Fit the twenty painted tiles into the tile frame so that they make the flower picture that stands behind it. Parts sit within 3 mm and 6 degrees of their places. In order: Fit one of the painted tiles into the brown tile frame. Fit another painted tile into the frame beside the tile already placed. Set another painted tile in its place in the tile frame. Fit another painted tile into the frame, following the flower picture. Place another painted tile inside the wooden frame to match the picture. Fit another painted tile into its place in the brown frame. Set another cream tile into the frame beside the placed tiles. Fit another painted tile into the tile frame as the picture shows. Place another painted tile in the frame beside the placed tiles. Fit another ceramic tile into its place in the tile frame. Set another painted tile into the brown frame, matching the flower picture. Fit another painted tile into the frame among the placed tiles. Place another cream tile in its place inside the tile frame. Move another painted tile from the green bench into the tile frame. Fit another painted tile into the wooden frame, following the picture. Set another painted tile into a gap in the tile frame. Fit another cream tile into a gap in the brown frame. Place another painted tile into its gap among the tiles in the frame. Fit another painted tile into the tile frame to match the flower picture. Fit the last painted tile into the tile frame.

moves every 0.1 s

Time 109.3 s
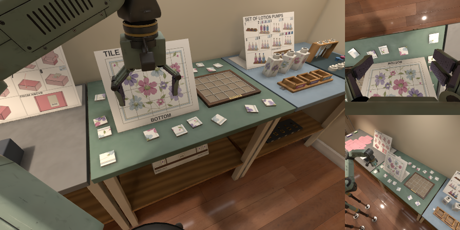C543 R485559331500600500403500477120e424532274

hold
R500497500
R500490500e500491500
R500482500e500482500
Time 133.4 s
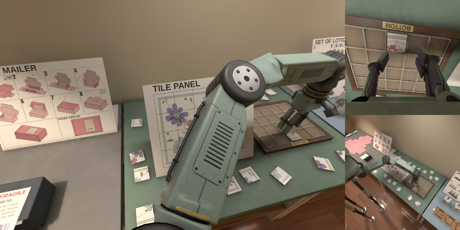C543 R614609358500600500407500462062e533547321

R464472529499476500500e475491507
R463473532500474500500e475494507
R464475531500474501500e480498506
R462474532500473501500e481497505
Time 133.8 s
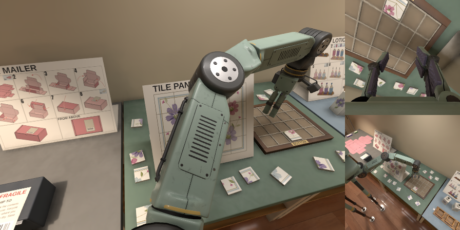C543 R599598371500600500429500430062e523544324

R461475531500472500500
R461478528500472500500
R459479525500471501500
R457482522500470501500
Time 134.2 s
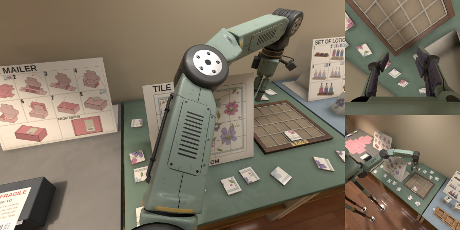C543 R581588383500600500464500407062e514540325

R456485518500469500500e472494502
R453489514500468500500e465496503
R452494509500468500500e459498502
R451498503500468501500e454500501
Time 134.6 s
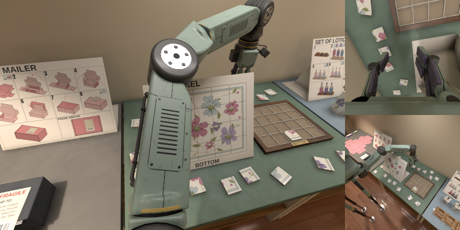C543 R561584388501600500511500401062e500538326

R451501498500468501500e452503500
R451505495499468500500e449506498
R451509492499469500500e450506494
R450512491500469501500e450509492
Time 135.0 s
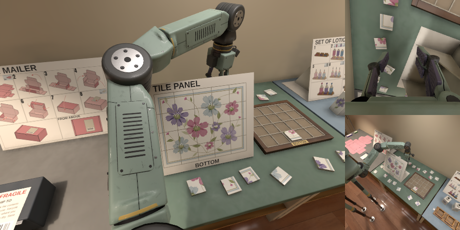C543 R540587386500600500555500416062e478539324

R452514490500470501500e453508489
R452517490499469500500
R453520490499469500500e458508485
R454523493499470500500e461515486
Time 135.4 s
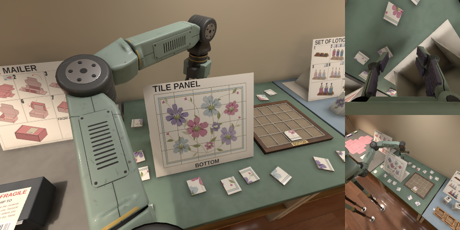C543 R519595381500600500586500449062e458543319

R454525497499470500500e465514486
R459529501499472500500
R467533503500477500500
R477533504500484501500
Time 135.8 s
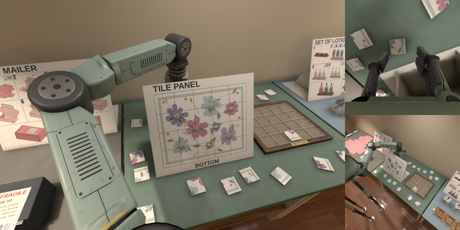C543 R503608382500600500599500485062e445549313

R488526503500492501500
R497517501
hold
R499501500500500500500
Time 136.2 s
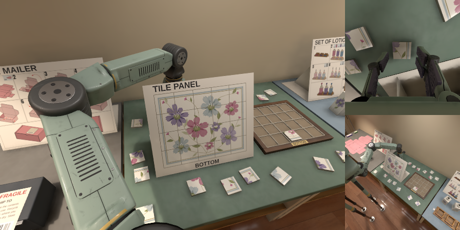C543 R501614382500600500599500489062e443552313

hold
hold
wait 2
Re504487497
Re509473495
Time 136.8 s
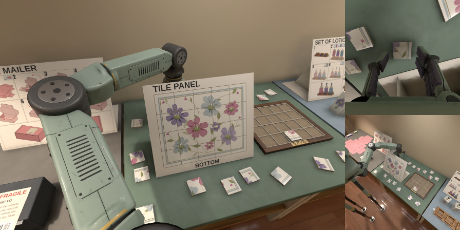C543 R501614382500600500599500489062e444550313

Re512468494
Re514468494
Re516471494
Re518471494
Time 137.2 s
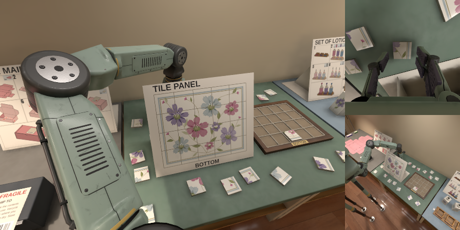C543 R501614382500600500599500489062e450536310

Re514479495
hold
hold
hold
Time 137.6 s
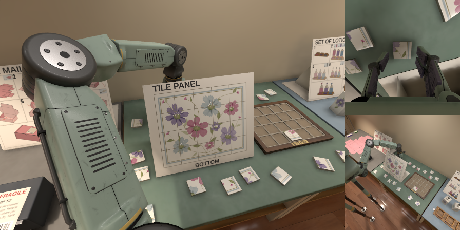C543 R501613382500600500599500489062e453531309

R500507500e496507503
R500514501e492515505
R499517501e491518506
R499514500e493514504
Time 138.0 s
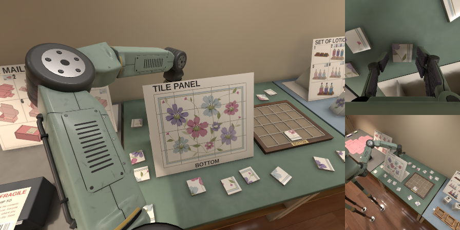C543 R501618383500600500599500489062e451536311

R500509500e494511503
R501505500500500500482e495509502
Re497506501
hold
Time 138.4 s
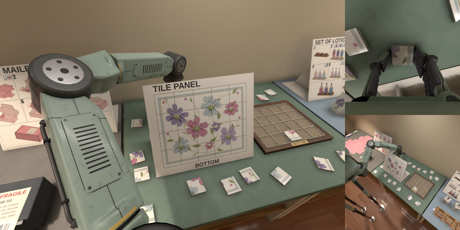C543 R501621383500600500599500489054e449540312

hold
hold
hold
R500499500
R504492499500501500500e498502500
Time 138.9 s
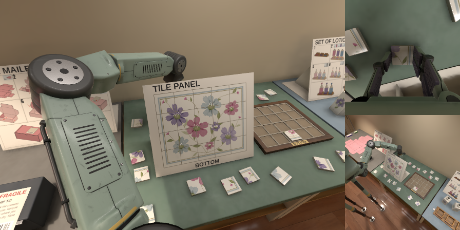C543 R501621383500600500599500489047e449540312

R510485498500503500500e497507502
R523477497500507500500e501513507
R536471497500511500500e508520515
R546468502500514500500e520521522
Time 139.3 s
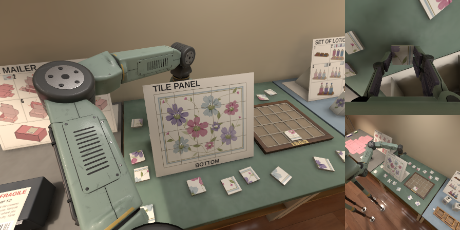C543 R511611382500600500598500479047e450545315

R550468507500515500500e534510524
R555469511500517500500
R556471513500517500500
R555475514500516500500
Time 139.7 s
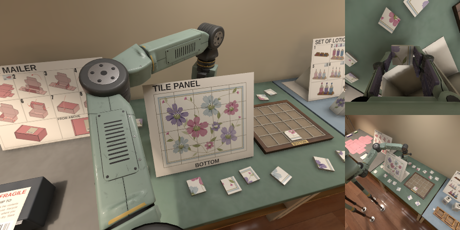C543 R533598386500600499590500457047e468547325

R557477514501516500500
R559479511501517500500
R560482507501518500500
R560487500501520500500
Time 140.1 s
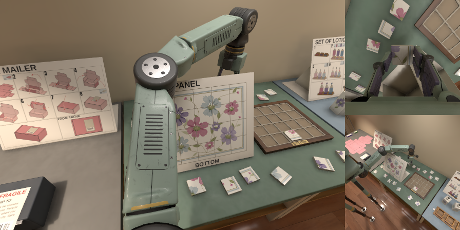C543 R558589390500600499576500436047e494546329

R560491492501521500500
R556497480501520500500
R550503468501520499500
R541508458500519499500
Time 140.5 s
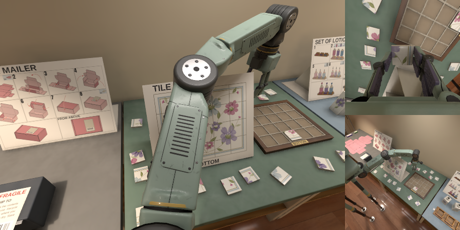C543 R582587382499600500553500415047e513547328

R534512451500518499500
R527517446499516499500
R520521445499514500500
R513526452499511500500
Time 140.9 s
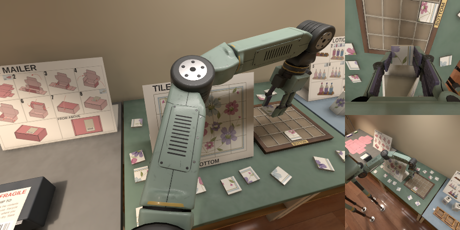C543 R594594360500600501531501405047e511547328

R509530459499509500500
R504527476
R501522489499502500500
R500512497
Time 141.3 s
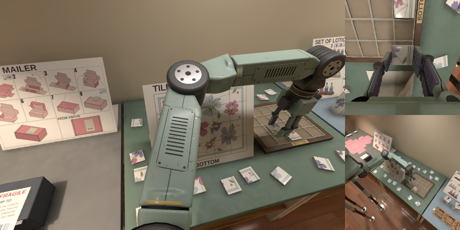C543 R597606348500600500523500403047e509551330

hold
hold
hold
Re500487496
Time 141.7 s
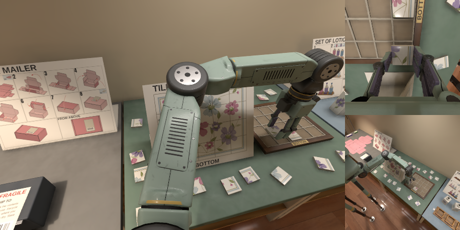C543 R597607348500600500522500403047e509552330

Re500473491
Re502469488
Re504469486
Re505471485
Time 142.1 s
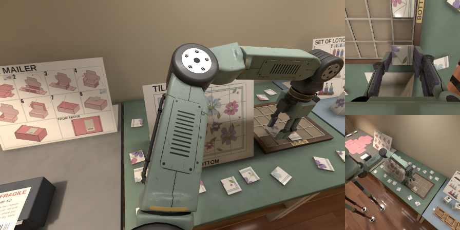C543 R597607348500600500522500403047e510540325

Re506472484
Re505481488
hold
hold
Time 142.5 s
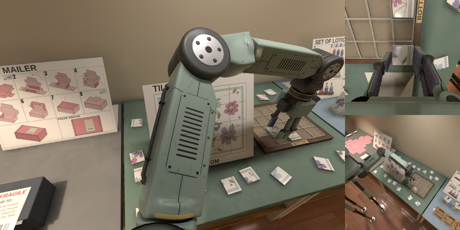C543 R597607348500600500522500403047e512532321

hold
B500497500
B500491500
B500483500
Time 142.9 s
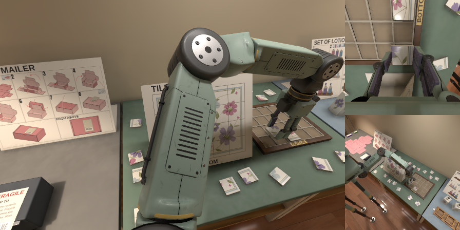C543 R597607348500600500522500403047e511532321

B500476500
B499470500
B499465500
B499462500
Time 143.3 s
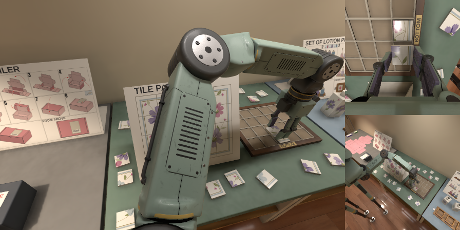C543 R597606348500600500522500403047e510532321

B500461500
B500462500
B500464500
B499469500
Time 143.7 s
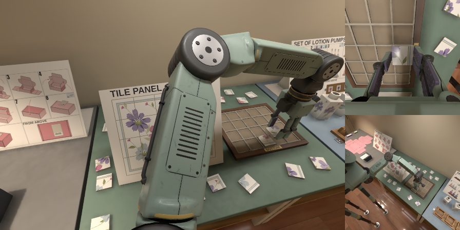C543 R597607348500600500522500403047e510532321

B499475500
B500482500
B500491500
hold
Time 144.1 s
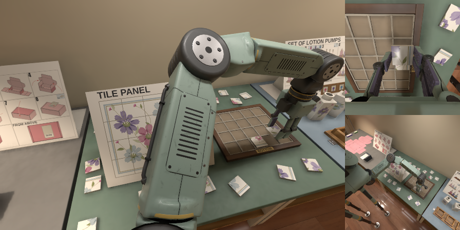C543 R597607348499600500522500403047e512532321

R499499500
hold
hold
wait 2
R501505500
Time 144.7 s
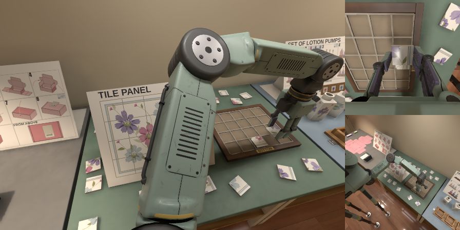C543 R597607348500600500522500403047e512532321

R503511500e501511506
R504516500e500518510
R503518501e499520511
R501516500e498517509
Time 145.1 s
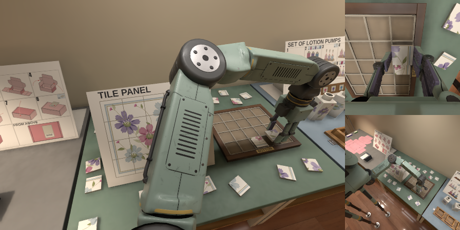C543 R598613348500600500523500403047e512539324

R500513500e498514507
R500509500e498511505
R500507500e498510504
R500504500e498509504
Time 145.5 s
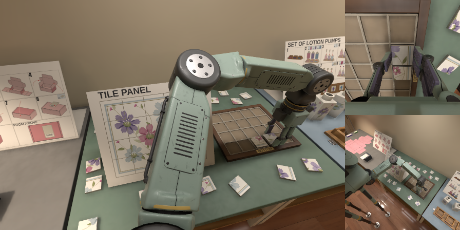C543 R598617348500600500523500403047e511544327

R500502500500500500510e498507503
R500501500500500500507e499505502
hold
hold
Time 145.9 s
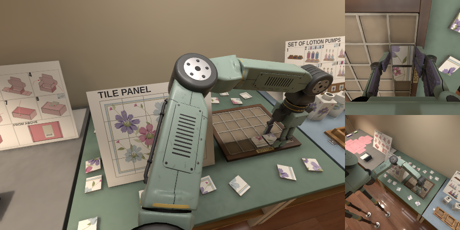C543 R598618348500600500523500403055e511546328

R500498500500499500507
R497492501e496502502
R492485504500498500500e490506504
R480479513500495500500e479509506
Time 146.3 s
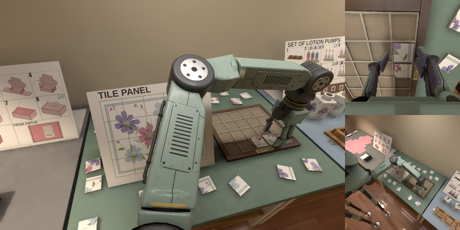C543 R596615349500600500524500403062e509547329

R467475521500492500500e471503504
R456475527500490500500e463494500
R450478529500489500500e462489497
R448481531500488500500e463499499
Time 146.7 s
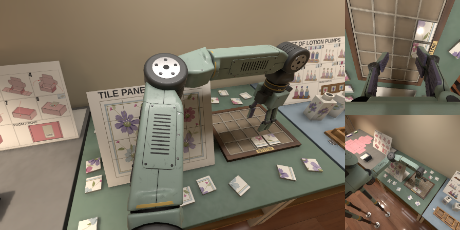C543 R579604360500600500538500407062e494546329

R447483531500488500500e463505499
R445486531500487501500
R445487529500487501500
R444487526500487501500
